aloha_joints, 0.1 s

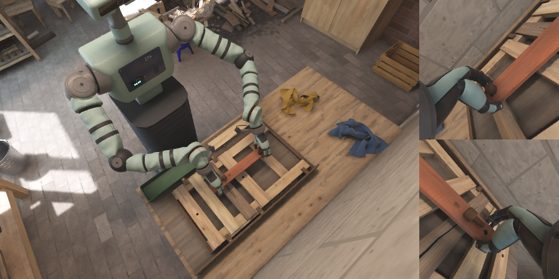R joints 55 21 -55 79 48 -92 90, 558 -46 116, 0 -4 -100, 100 -3 0, 39, tips 13 14 104, 20 66 105, 5 66 105. L joints 45 46 -50 87 55 -68 67, 566 219 107, 0 -4 -100, -100 4 0, 39, tips 13 -13 105, 20 -65 105, 5 -65 105. Torso joints 336. Base. Camera 823 -211 1085, -41 27 -87, 64 76 -7
[0.782, 0.805, -0.865, 1.527, 0.960, -1.183, 1.172, 0.49, 0.013, -0.013, 0.105, 0.020, -0.065, 0.105, 0.005, -0.065, 0.105, 0.957, 0.361, -0.963, 1.380, 0.832, -1.601, 1.572, 0.49, 0.013, 0.014, 0.104, 0.020, 0.066, 0.105, 0.005, 0.066, 0.105, 0.336, 0.000, 0.000, 0.000]

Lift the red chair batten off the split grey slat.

[0.737, 0.890, -0.839, 1.535, 1.000, -1.100, 1.084, 0.31, 0.014, -0.028, 0.103, 0.019, -0.057, 0.104, 0.005, -0.058, 0.103, 0.997, 0.251, -0.973, 1.296, 0.819, -1.644, 1.609, 0.31, 0.014, 0.028, 0.102, 0.020, 0.058, 0.104, 0.005, 0.059, 0.103, 0.336, 0.000, 0.000, 0.000]
